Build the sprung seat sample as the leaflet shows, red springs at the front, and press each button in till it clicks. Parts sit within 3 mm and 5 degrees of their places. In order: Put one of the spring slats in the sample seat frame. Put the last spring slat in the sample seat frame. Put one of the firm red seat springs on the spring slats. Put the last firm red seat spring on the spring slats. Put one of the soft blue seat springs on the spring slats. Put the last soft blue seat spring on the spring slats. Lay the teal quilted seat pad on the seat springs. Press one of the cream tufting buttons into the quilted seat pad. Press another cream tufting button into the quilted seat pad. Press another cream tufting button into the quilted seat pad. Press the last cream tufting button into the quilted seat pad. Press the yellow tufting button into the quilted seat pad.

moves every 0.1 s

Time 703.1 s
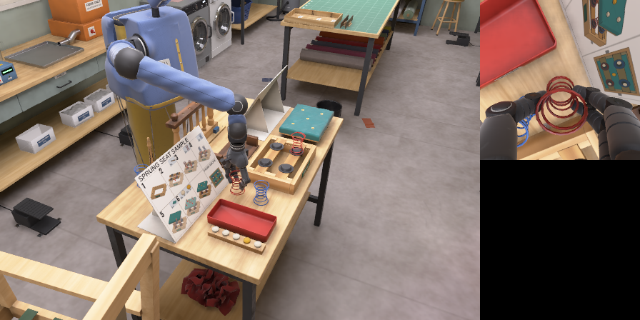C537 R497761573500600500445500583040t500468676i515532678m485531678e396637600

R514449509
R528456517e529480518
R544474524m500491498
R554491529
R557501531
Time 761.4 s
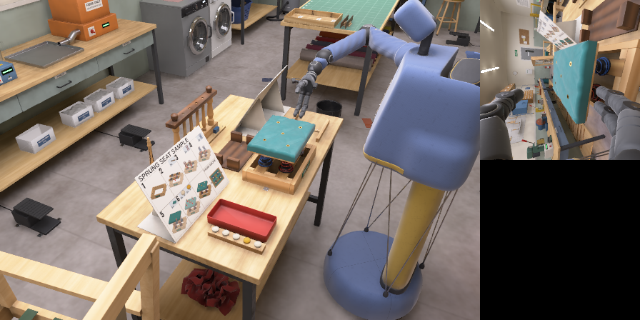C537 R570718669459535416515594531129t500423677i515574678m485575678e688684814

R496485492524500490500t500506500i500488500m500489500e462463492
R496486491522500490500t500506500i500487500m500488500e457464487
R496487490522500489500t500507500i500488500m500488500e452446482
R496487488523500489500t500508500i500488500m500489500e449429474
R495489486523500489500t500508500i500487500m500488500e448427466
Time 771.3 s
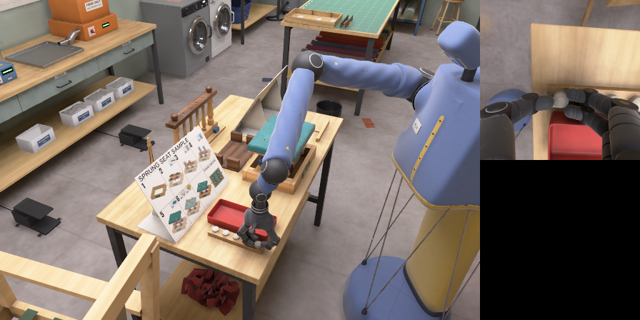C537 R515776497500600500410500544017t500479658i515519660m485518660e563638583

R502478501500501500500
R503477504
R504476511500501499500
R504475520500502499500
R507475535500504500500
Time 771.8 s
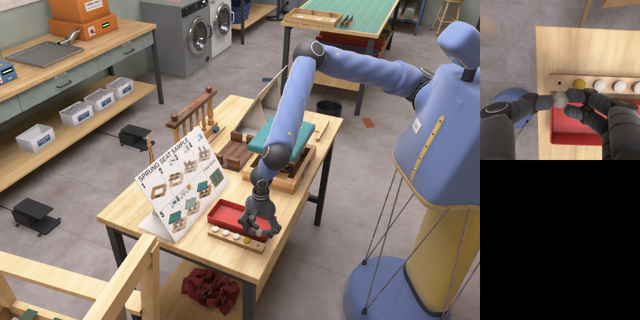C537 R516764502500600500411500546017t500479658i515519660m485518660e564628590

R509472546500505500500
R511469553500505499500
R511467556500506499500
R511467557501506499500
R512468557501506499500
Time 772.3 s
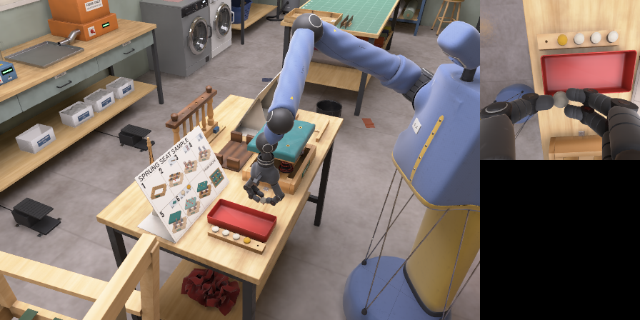C537 R522747530499600499416500555017t500479658i515519660m485518660e566613621

R512468556501506499500
R511468557501506499500e517478551
R512470558501506499500e520479551
R512473559501506499500
R512477560501506499500
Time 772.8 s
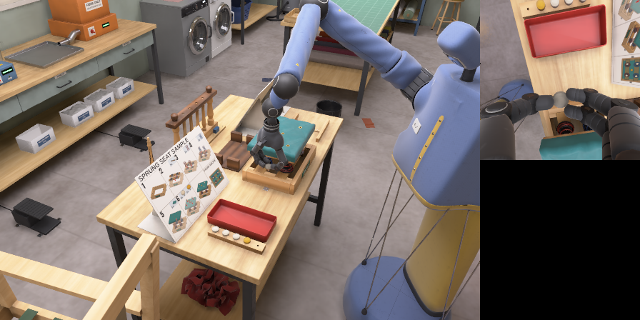C537 R528731563499600499423500564017t500479658i515519660m485518660e577601653

R512480561501506499500
R512483563501506499500e525493553
R513486563501506499500e527495552
R514490563501506499500i500493496e527500551
R513493564501506499500e528503551
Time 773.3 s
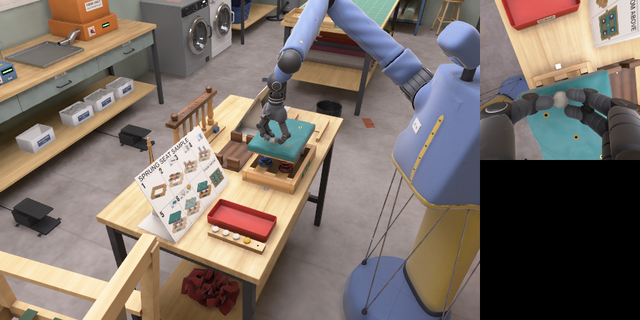C537 R534724594499600499430500572017t500479658i515519660m485518660e593598684

R513495564501506499500
R513496565502506499500
R513496565502506500500e533510547
R512496563501506500500e535511545
R512497557501506499500e532512540
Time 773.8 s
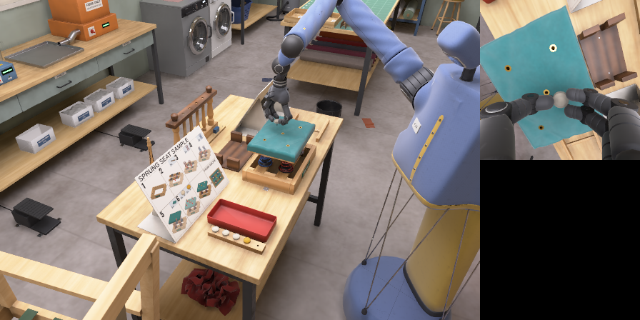C537 R542722633499600499440501580017t500479658i515518660m485518660e612602712

R511498550502505499500e526512532
R507502534502503500500e516510521
R504505519501502500500
R502504507
R501500501
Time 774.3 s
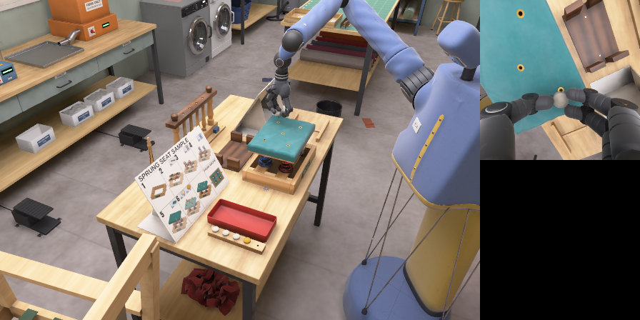C537 R545723650500600499444501583017t500479658i515518660m485518660e621607723

hold
R501498499501500500500
R501500500
R501506500
R502512500e494516506
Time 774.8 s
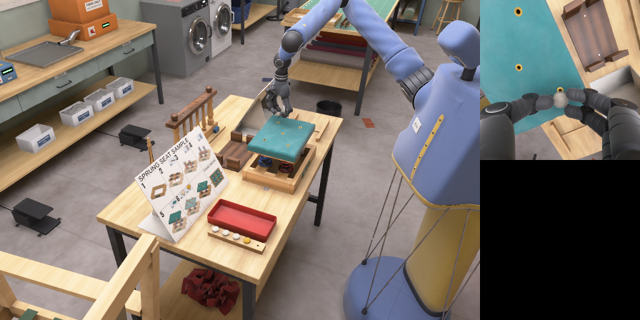C537 R545724650500600500444500583017t500479658i515518660m485518660e620607723

R502514499e493521509
R502512499e494519508
R501510499
R501509499
R501508499
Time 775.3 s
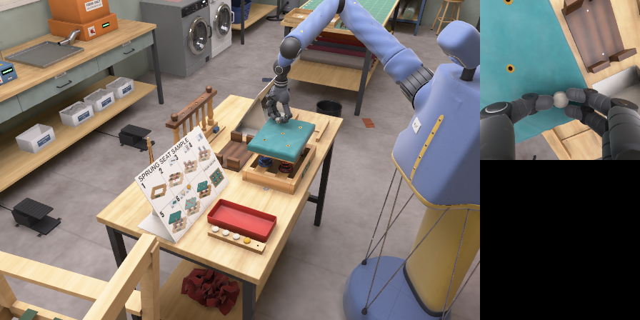C537 R545732650500600500444500583017t500479658i515518660m485518660e617615725

R501507499
R502507499
R502508499
R502508499
Ri500494499
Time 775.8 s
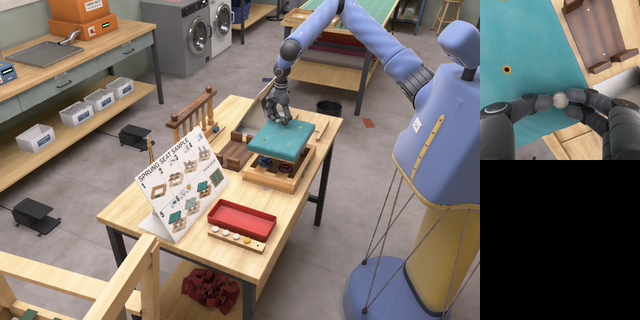C537 R545734650499600500444499583017t500479657i515519658m485518658e616616726

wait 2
R502503500
R502500500
R502497499
R502494499
R502494499
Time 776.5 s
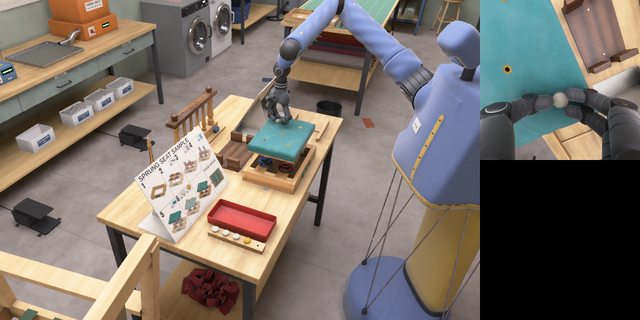C537 R545733650500600500444500583017t500479658i515518660m485518660e617616726

hold
hold
hold
R500498499
R500500499
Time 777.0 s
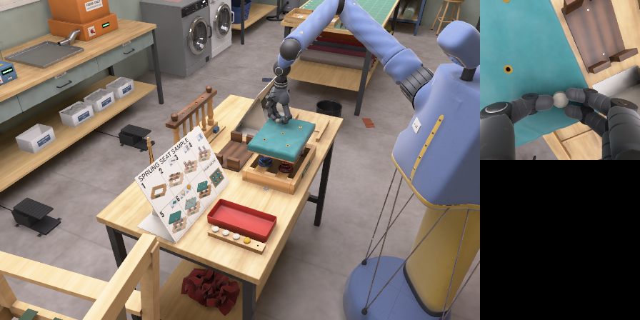C537 R545733650500600500444500583017t500479658i515518660m485518660e617615726

R501501499
R501501499t500505498i500495498m500496498
Rt500502499i500498499m500498499
Rt500499500i500501500m500501500
Rt500497500i500502500m500502500
Rt500496500i500504500m500504500
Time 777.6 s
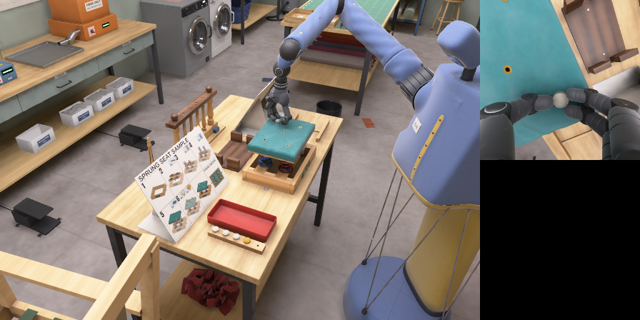C537 R545733650500600500444500583019t500477658i515519660m485519660e617616726

Rt500496500i500504500m500504500
hold
Rt500499500i500502500m500502500
R502497499
R501488497500501500500t500501500m500501500
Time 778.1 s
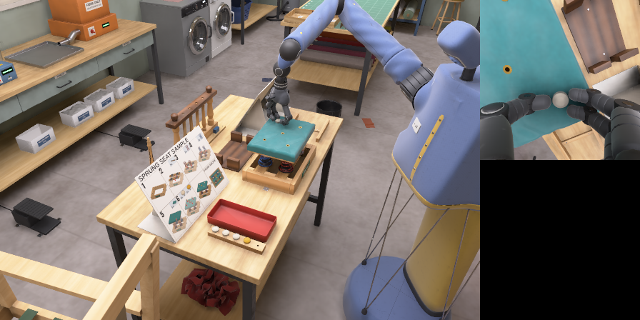C537 R545733650500600500444500583026t500474658i515523660m485523660e617616726

R498480493500503500500e501491495
R490482478500511500500e488488482
R482489461500519500500e473489470
R474494449501526500500e462492461
R471495443500530500500e459495456
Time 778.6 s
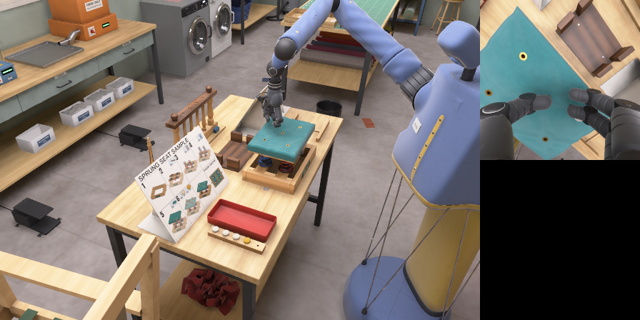C537 R535726632500600501475500597025t500475658i515523660m485523660e606609712

R471496440500531501500e460498454
R471496440500531501500e462500453
R471497440499531501500e463504453
R471498441499532501500e465508452
R470502441500532501500e466512451
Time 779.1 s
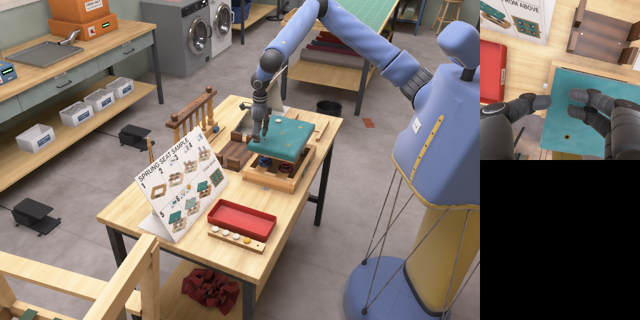C537 R518726599501600501535499594025t500475658i515523660m485523660e585609684

R470506440500532502500e466516449
R471510441500532502500e468519449
R471514443499532501500e470523449
R471518444499532501500
R472522444500532502500
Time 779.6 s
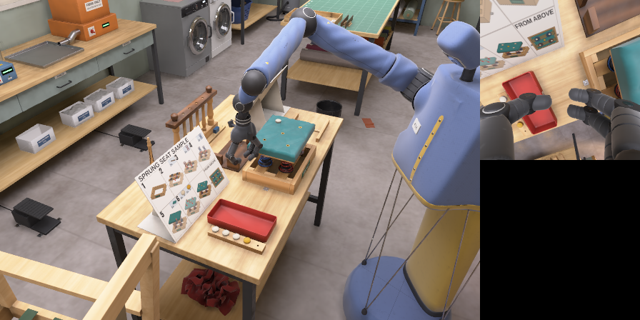C537 R501734567501600500583499556025t500475658i515523660m485523660e567619654

R473526445500532502500
R474528447500532502500e481530442
R473530448500532502500e487525438
R473529448500531502500e488532436
R473529448500531502500e490541436
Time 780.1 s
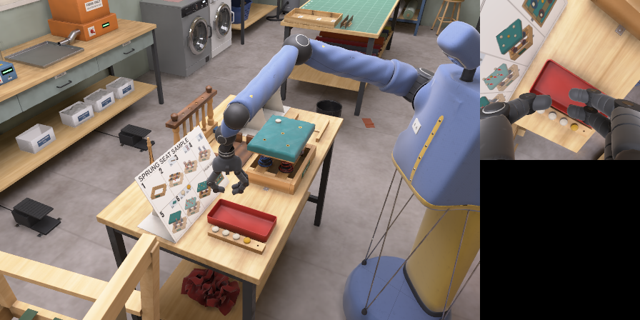C537 R486750538502600500600498499025t500475658i515523660m485523660e558635620

R473529449500531502500
R476527453500528502500
R479524460500524502500
R486520474500516502500
R494516488500508502500
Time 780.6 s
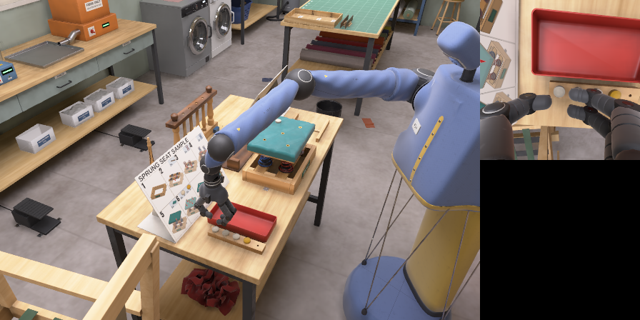C537 R474764517502600500590499457025t500475658i515523660m485523660e557656587

R498508498500503502500
hold
hold
hold
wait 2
R501499501
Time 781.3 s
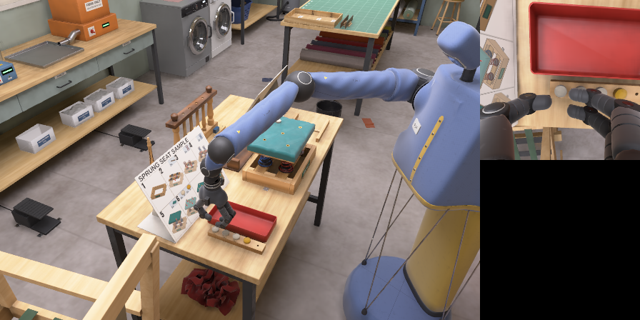C537 R474766517500600500590500456025t500475658i515523660m485523660e557658586

hold
R501499501
hold
hold
hold
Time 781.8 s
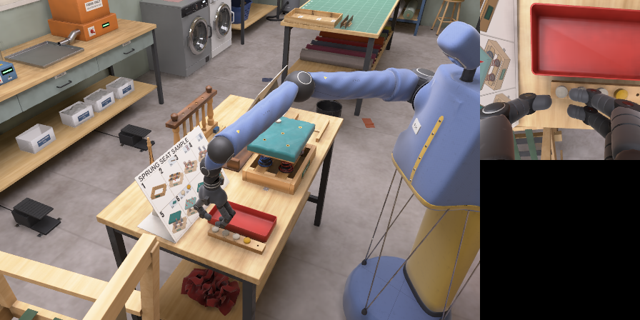C537 R474766517500600500590500456025t500475658i515523660m485523660e557658587

R502508498
R502517497
R502521497
R501518499
R502513499
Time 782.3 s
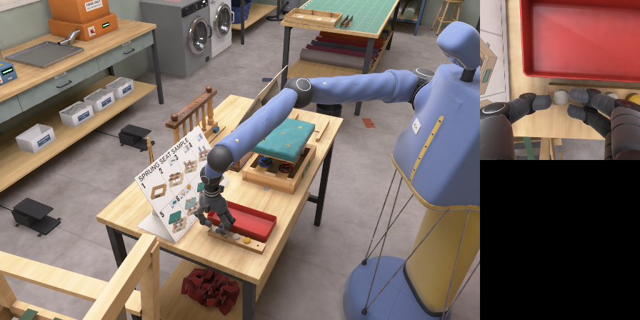C537 R474775516500600500590500456025t500475658i515523660m485523660e557664585

R502509499
R502505500
R502501500
Rt500505500i500496500m500495500
hold
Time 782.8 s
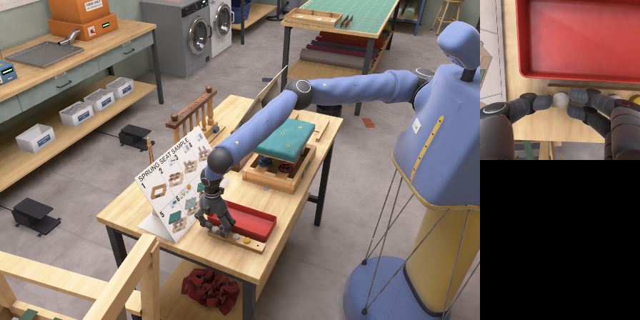C537 R474777516501600500590499456022t500477658i515522659m485521660e557666584

Ri500496501
Rt500498500i500496501m500495500
Ri500501500m500495500
Rt500498500i500501500m500495500
Ri500499500m500499500
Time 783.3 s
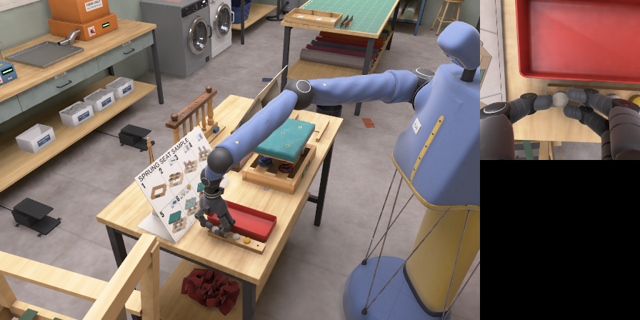C537 R474777516501600500590499456019t500477658i515520659m485516660e557666584

Rt500503499i500498500m500499499
Rt500506498i500495499m500497498
Rt500508497i500493498m500495498
Rm500495498
hold
Ri500493497m500494497
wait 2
